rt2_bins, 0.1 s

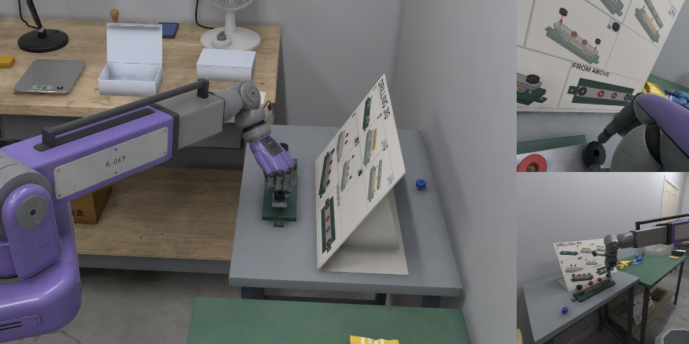R 612 244 913, 0 0 -100, 47 -88 0, 8, tips 10 27 122, 16 69 123, 7 32 69, -9 28 65, -17 31 56. Base. Camera 189 -968 1844, 24 79 -57, 96 -29 1

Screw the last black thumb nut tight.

0 129 132 132 128 128 144 194 129 125 129 127 131 128 128 129 131 128 129 131 127 129 130 128 128 128
